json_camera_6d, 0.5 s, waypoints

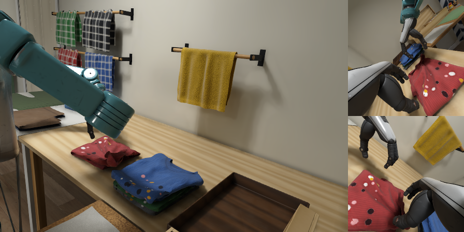R -268 66 902, -3 95 32, 85 -15 51, 60, tips 15 10 124, 21 84 125, 4 85 125. L -297 18 1061, 9 99 13, -74 -2 67, 60, tips 15 -9 125, 22 -84 126, 4 -84 125. Base. Camera 462, 8 -96 -28
{"right": {"position": [-0.268, 0.066, 0.902], "rotation": [-0.533, -0.284, 0.797, 0.845, -0.149, 0.513], "gripper": 0.060, "thumb": [0.015, 0.010, 0.124], "index": [0.021, 0.084, 0.125], "middle": [0.004, 0.085, 0.125]}, "left": {"position": [-0.297, 0.018, 1.061], "rotation": [-0.662, 0.159, -0.732, -0.744, -0.025, 0.668], "gripper": 0.060, "thumb": [0.015, -0.009, 0.125], "index": [0.022, -0.084, 0.126], "middle": [0.004, -0.084, 0.125]}, "base": [0.000, 0.000, 0.000]}

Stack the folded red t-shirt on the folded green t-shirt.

{"right": {"position": [-0.336, 0.077, 0.945], "rotation": [0.025, -0.282, 0.959, 0.997, -0.060, -0.043], "gripper": 0.061, "thumb": [0.015, 0.009, 0.124], "index": [0.021, 0.084, 0.125], "middle": [0.004, 0.084, 0.125]}, "left": {"position": [-0.314, 0.047, 1.069], "rotation": [-0.692, 0.153, -0.705, -0.718, -0.049, 0.694], "gripper": 0.061, "thumb": [0.015, -0.009, 0.124], "index": [0.022, -0.084, 0.126], "middle": [0.004, -0.085, 0.125]}, "base": [0.000, 0.000, 0.000]}
